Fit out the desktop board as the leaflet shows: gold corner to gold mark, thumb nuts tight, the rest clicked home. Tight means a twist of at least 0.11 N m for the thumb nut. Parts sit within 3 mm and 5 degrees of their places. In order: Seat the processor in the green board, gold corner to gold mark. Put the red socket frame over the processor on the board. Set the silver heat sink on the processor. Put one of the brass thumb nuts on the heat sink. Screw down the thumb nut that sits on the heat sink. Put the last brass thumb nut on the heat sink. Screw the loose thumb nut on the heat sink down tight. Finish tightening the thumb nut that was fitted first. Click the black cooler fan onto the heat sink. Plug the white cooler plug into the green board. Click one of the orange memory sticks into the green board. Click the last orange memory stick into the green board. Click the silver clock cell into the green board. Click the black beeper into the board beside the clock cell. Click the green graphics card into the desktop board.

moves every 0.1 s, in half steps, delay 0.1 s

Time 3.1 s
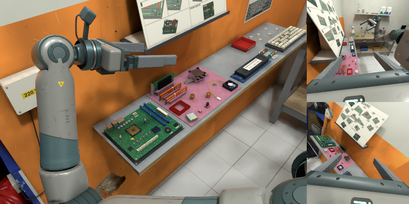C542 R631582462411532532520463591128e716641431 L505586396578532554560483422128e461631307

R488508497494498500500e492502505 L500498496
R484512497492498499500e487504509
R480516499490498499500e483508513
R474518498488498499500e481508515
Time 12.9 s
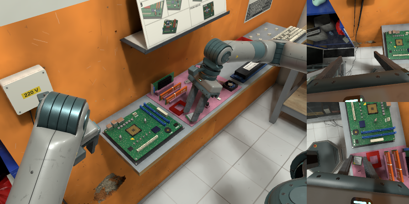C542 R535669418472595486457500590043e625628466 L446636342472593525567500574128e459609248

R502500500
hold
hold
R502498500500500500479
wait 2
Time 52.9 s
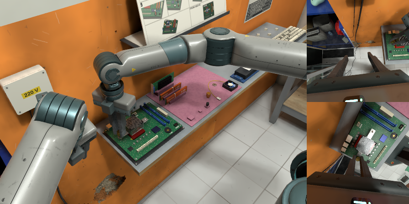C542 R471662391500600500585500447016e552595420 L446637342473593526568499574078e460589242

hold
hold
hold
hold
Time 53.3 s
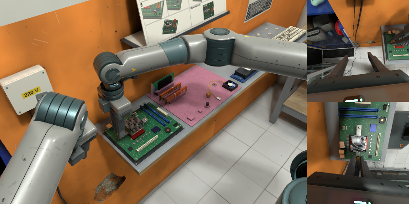C542 R471662391500600500560500420016e552595420 L446637342473593526568499574078e460589242

R504498502500456500510
R504498502500414498509
R504498498500380498500
R502496496500374500500
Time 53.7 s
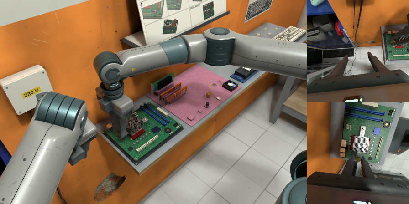C542 R471662392500600500576500435026e552595420 L446637343473593526568499574078e460589242

R502496498500372500500
R504496500500372500500
R504498500500372500500
R504498500498372500500
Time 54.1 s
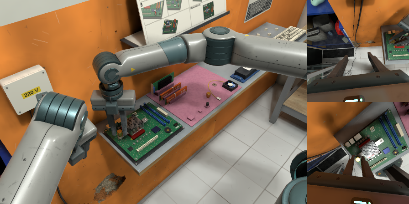C542 R471662392501600500600499507025e552594419 L446637343473593526568499574078e460589242

R502498500498374500500
R502498500500374500500
R502498498500372502500
R504498498500372502500
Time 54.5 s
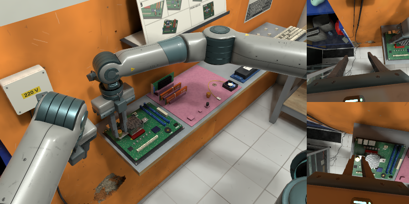C542 R471662392501600500566499575025e552594419 L446637343473593526568499574078e460589242

R504496500498372500500
R504498500500374500500
R504498500500374500500
R504498498500372500500
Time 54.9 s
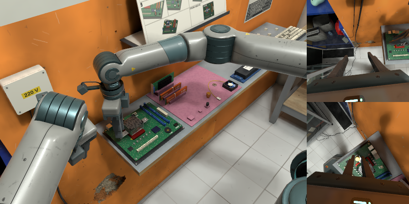C542 R471662392500600500493500600025e552593420 L446637343473593526568499574078e460589242

R504496500500372500500
R502498500500372500500
R502498500500374500500
R502498500500374498500
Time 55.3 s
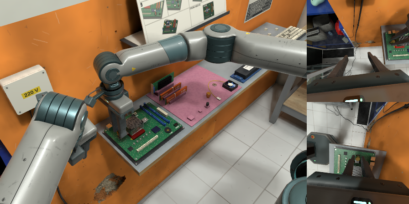C542 R471662392500600500432500573025e552592420 L446637343473593526568499574078e460589242

R504498498500372498500
R504498498500372500500
R504498500500372500500
R504496502500372500500
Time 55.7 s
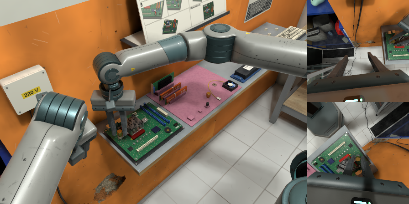C542 R471662391500600500400501494025e552592419 L446637342473593526568499574078e460589242

R502496500500372500500
R502498498500372500500
R502498498500374500500
R504498500500374498500
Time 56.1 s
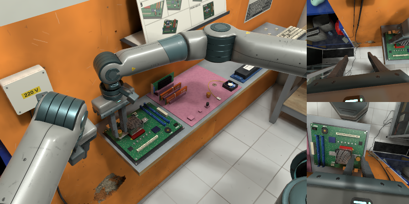C542 R471662392500600500434500425025e552592420 L446637343473593526568499574078e460589242

R504496500500374498500
R504498500500380500500e494508494
R502498500500416500500
R504498500500456500500
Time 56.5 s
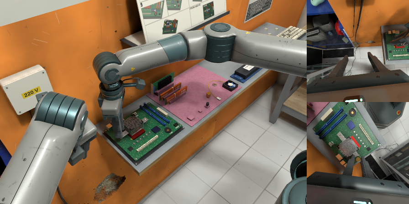C542 R471662392501600501504500400025e552592419 L446637343473593526568499574078e460589242

hold
hold
hold
R502498500500544500484
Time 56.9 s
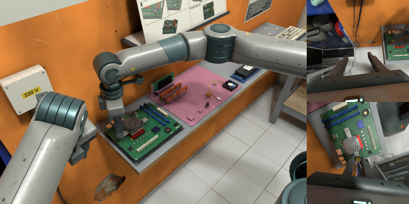C542 R471662392501600501523500403025e552592420 L446637343473593526568499574078e460589242

R502498500500588500500
R502498502500620502500
R502498502500628502500
R502498502500628502500
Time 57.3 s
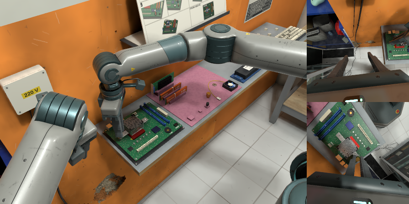C542 R471662391501600500483500401016e552592419 L446637342473593526568499574078e460589242

R502498502502630500500
R502498502502630500500
R502498502502630500500
R504498504502628500500
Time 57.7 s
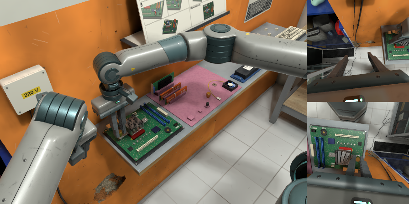C542 R471662391501600500418500442016e552592419 L446637342473593526568499574078e460589242

R504498504502628500500
R504498504502628500500
R504498504502630500500e495510492
R504498504502630500500
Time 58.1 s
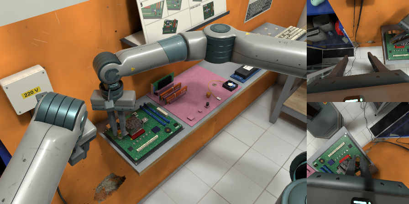C542 R471662391500600500401501516016e552592420 L446637342473593526568499574078e460589242

R504498504502630500500
R504498502502628500500
R506498502502628500500
R506498502502628500500
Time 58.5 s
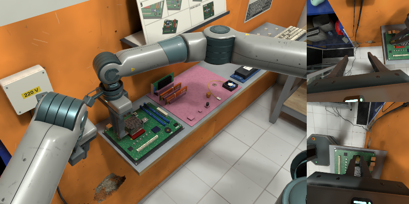C542 R471662391500600500442500581016e552594419 L446637342473593526568499574078e460588242

R506498502502630500500
R506498502502630500500
R506498502502628500500
R506498502502628500500
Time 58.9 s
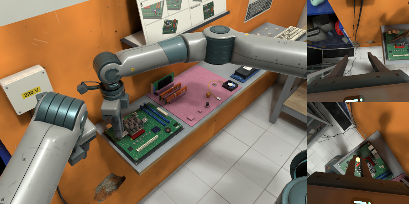C542 R471662391500600500517500599016e552594420 L446637343473593526568499574078e460588242

R506498502502628500500
R506498502500628500500
R506498500500628500500
R504498500500628500500
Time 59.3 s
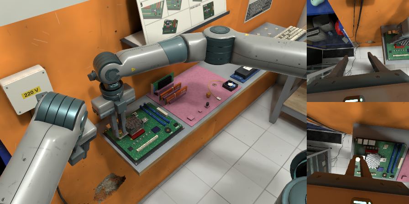C542 R471662391500600500581500559016e552594420 L446637343473593526568499574078e460588242

R504498500500630500500
R504498500500630500500
R504498500500628500500
R504498500500628500500
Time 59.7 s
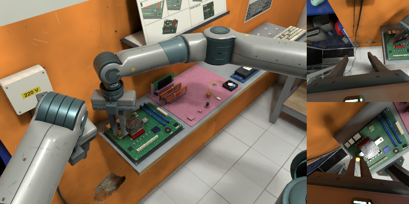C542 R471662391500600500599500484016e552594420 L446637343473593526568499574078e460588242

R504498500500620500500
R504498500500584500500
hold
R502498500500512500500
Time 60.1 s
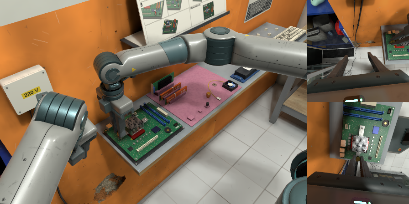C542 R471662391500600500564500423016e552595420 L446637343473593526568499574078e460588242

hold
hold
R502498500500456500510
R502498502500414500509
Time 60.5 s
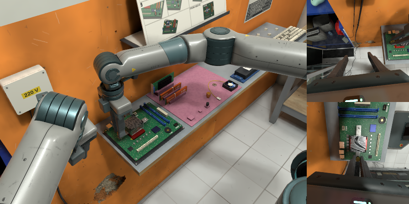C542 R471662391500600500560500420016e552595420 L446637343473593526568499574078e460588242

R504498500500382500500
R504498500500374500500
R504496498500372500500
R504496500500372500500
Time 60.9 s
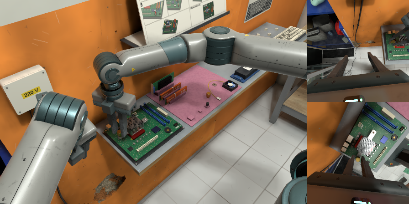C542 R471662392500600500595500468025e552594420 L446637343473593526568499574078e460588242

R502498498500372500500
R502498500500372500500
R502498500500372500500
R504498500500374500500
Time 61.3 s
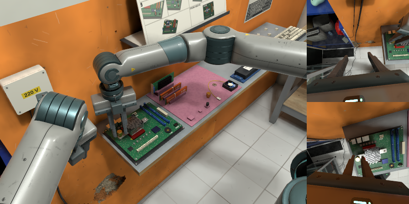C542 R471662392501600500593499536025e552593419 L446637343473593526568499574078e460588242

R504498500500374500500
R504498500500374500500
R504498500500372500500
R504498498498372500500
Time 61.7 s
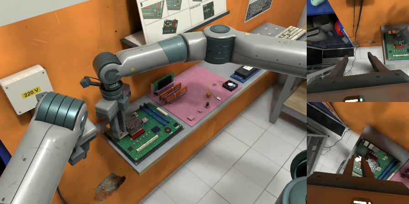C542 R471662392501600501532499595025e552593419 L446637343473593526568499574078e460588242

R504498498498372500500
R504498500500372500500
R504498500500372500500e496510494
R502498500500374500500
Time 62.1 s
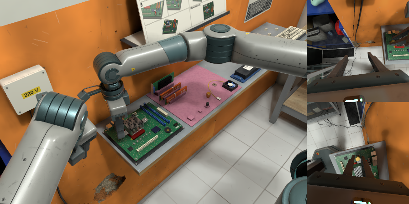C542 R471662392500600500456500590025e552593420 L446637343473593526568499574078e460588242

R502498498500374500500
R502496500500374500500
R504496500500372500500
R504498500500372500500
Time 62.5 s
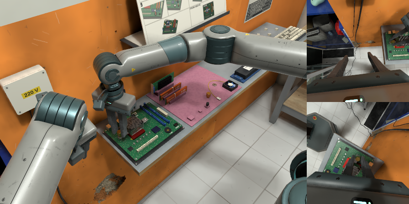C542 R471662392500600500406500533025e552593420 L446637343473593526568499574078e460589242

R504498500500372500500
R504498498500372498500
R504498498500372498500
R502498498500372500500
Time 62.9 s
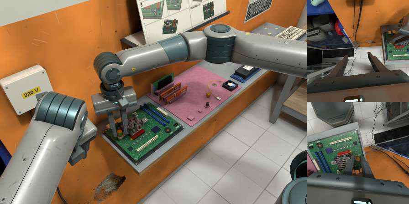C542 R471662392500600500410500457025e552593420 L446637343473593526568499574078e460589242

R502498500500374500500
R504496502500374500500
R504498500500374500500
R504498500500380500500
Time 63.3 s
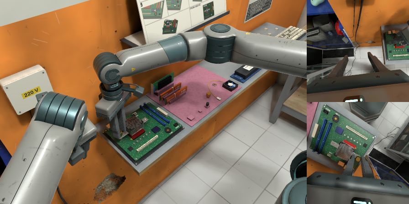C542 R471662392500600500466500406025e552592420 L446637343473593526568499574078e460589242

R502498500500416500500
R502496500500456500500
hold
hold
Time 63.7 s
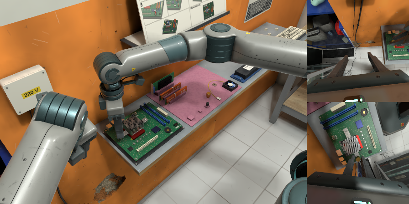C542 R471662392500600500522500402025e552592420 L446637343473593526568499574078e460589242

hold
R504498500500544500484
R504498500500588500500
R502498502502620500500
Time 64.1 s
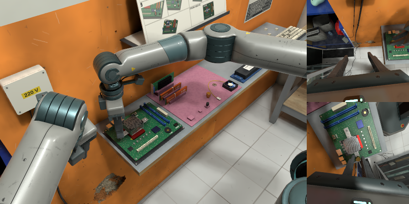C542 R471662391500600500518500402017e552592420 L446637343473593526568499574078e460589242

R502498502500626500500
R502498502500628500500
R502498502502628500500
R504498502502630500500
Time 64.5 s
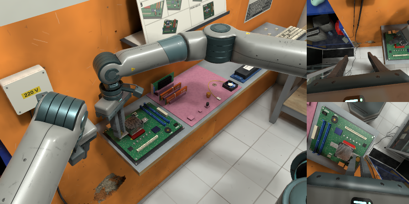C542 R471662391501600500447500416016e552592419 L446637342473593526568499574078e460589242

R504498502502630500500e500510496
R504498502502628500500
R504498502502628500500
R504498502502628500500
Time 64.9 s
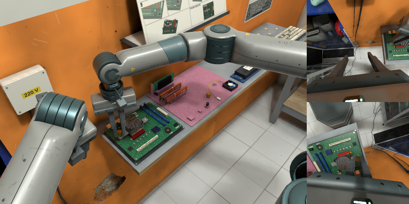C542 R471662391501600500405500469016e552593419 L446637342473593526568499574078e460589242

R504498502502628500500
R504498502502628500500
R504498502502628500500
R504498502502628500500
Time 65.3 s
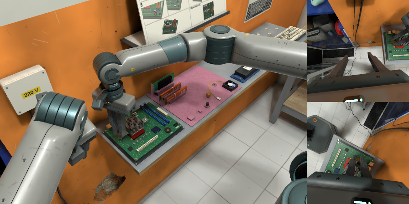C542 R471662391500600500416501554016e552593419 L446637342473593526568499574078e460589242

R504498502502628500500
R504498502502628500500
R506498502502628500500
R506498502502626500500
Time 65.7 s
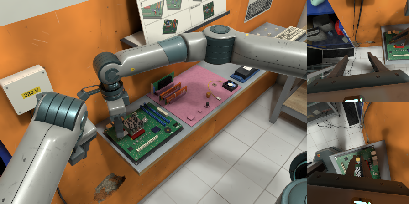C542 R471662391500600500478500598016e552593419 L446637343473593526568499574078e460589242

R506498502502626500500
R506498502502628500500
R504498502502628500500
R504498502502628500500
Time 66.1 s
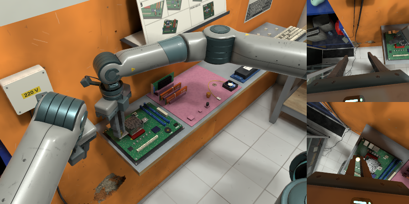C542 R471662391500600500553500585016e552593420 L446637342473593526568499574078e460589242

R504498502502628500500
R504498500502628500500e497510492
R504498500502628500500
R504498500500628500500
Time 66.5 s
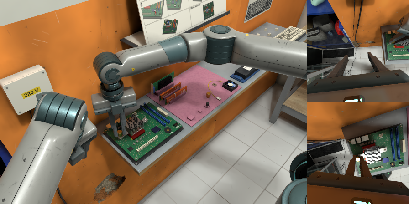C542 R471662391500600500597500522016e552594420 L446637343473593526568499574078e460589242

R504498500500626500500
R504498500500626500500
R504498502500620500500
R504498502500584500500
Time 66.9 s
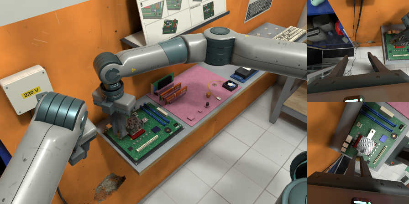C542 R471662391500600500585500448016e552595420 L446637342473593526568499574078e460589242

R504498502500544500500
hold
hold
hold
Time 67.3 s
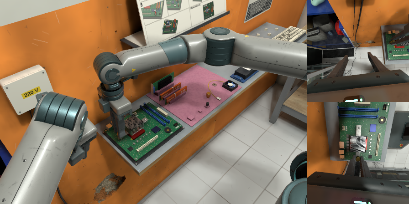C542 R471662391500600500560500420016e552595420 L446637342473593526568499574078e460589242

R504498502500456500510
R504498502500412500509
R502498498500380500500
R502498498500372500500
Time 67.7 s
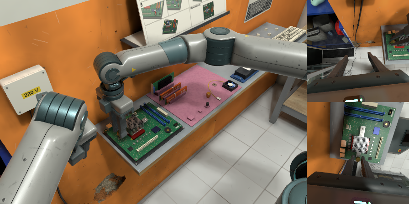C542 R471662392500600500576500435025e552595420 L446637343473593526568499574078e460589242

R502498498500372500500
R504498500500372500500
R504498500500372500500
R504498500500372500500
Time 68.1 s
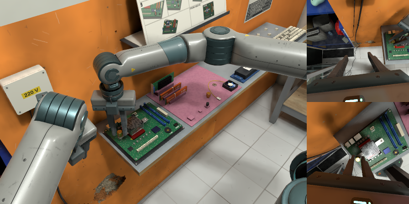C542 R471662392501600500600499507025e552594420 L446637343473593526568499574078e460589242

R502496498500374500500
R502496498500374500500
R502498498500372500500
R504498500498372500500
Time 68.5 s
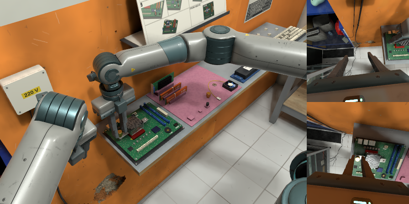C542 R471662392501600501566499575025e552593419 L446637343473593526568499574078e460589242

R504498500498372500500
R504498500500374500500
R504498500500372500500
R504498500500372500500
